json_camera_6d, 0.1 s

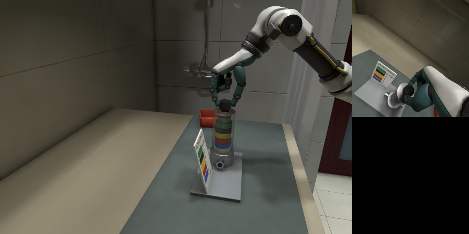R 130 -40 673, -1 97 25, -99 -5 16, 13, tips 13 28 124, 16 67 125, 6 45 62, -10 43 56, -22 42 51. Base. Camera 410, -1 -93 -37
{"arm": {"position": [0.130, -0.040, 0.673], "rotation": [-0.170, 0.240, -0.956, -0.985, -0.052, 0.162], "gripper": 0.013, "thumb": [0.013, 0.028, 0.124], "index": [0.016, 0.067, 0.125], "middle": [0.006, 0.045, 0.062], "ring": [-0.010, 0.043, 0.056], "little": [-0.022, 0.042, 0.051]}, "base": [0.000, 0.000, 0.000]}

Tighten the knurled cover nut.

{"arm": {"position": [0.130, -0.041, 0.674], "rotation": [-0.177, 0.243, -0.954, -0.984, -0.055, 0.168], "gripper": 0.000, "thumb": [0.015, 0.035, 0.122], "index": [0.017, 0.061, 0.124], "middle": [0.006, 0.044, 0.063], "ring": [-0.010, 0.043, 0.056], "little": [-0.022, 0.042, 0.051]}, "base": [0.000, 0.000, 0.000]}
